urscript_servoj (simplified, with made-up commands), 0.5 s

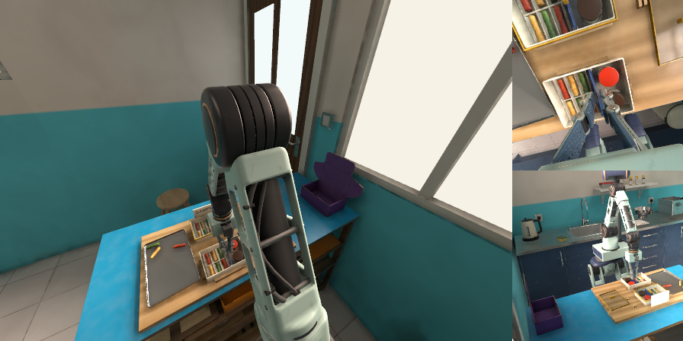R joints -1 21 -4 124 2 36 -3, 419 -17 81, 0 0 -100, -4 -100 0, 13. Torso joints 347. Base. Camera -2 91 687, 75 -42 -51, -49 -87 0
servoj([-0.0096, 0.3641, -0.0619, 2.1590, 0.0412, 0.6225, -0.0462])
rq_move(230)
set_torso([0.347])
set_base([0.000, 0.000, 0.0000])

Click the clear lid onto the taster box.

servoj([0.0287, 0.3796, -0.1546, 2.0536, 0.0965, 0.7228, 0.1390])
rq_move(211)
